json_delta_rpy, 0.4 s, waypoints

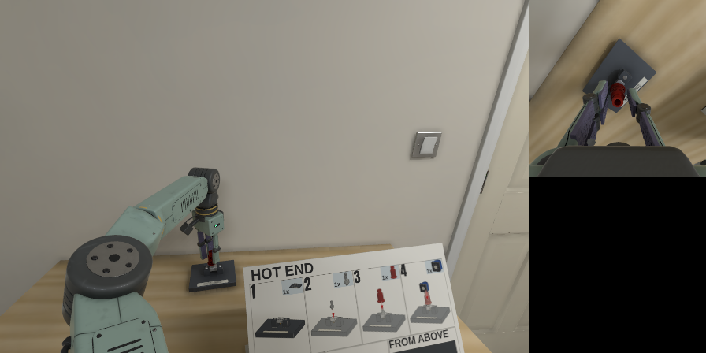R 882 72 890, 0 0 -100, -75 -66 0, 32. Base. Camera 248 -12 1372, 93 -12 -34, -13 -99 0

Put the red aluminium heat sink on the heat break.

{"arm": {"position": {"x": 0.0, "y": -0.3, "z": -0.2}, "rotation": {"roll": 0.0, "pitch": 0.0, "yaw": 11.5}, "grip": 0.00}}
